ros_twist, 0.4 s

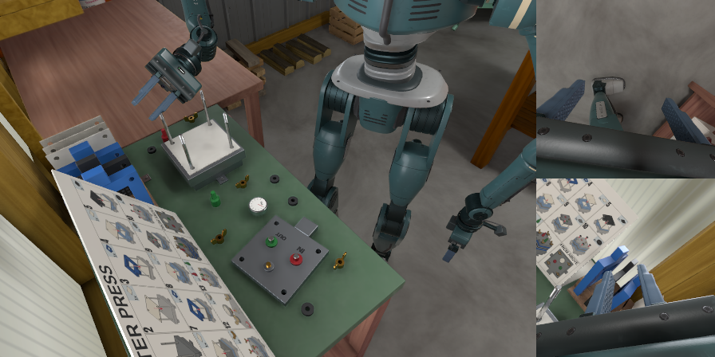R 459 -392 1091, 98 -7 -18, 11 -60 79, 34. L 97 327 495, -1 -1 -100, 99 -17 -1, 110. Camera 853 134 1533, -55 -35 -75, -46 88 -7

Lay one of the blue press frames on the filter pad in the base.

right_twist: {linear: {x: 0.203, y: -0.099, z: 0.030}, angular: {x: 0.51, y: 0.16, z: -0.43}}
right_gripper: {position: 0.034}
left_twist: {linear: {x: 0.000, y: 0.000, z: 0.000}, angular: {x: 0.00, y: 0.00, z: 0.00}}
left_gripper: {position: 0.110}
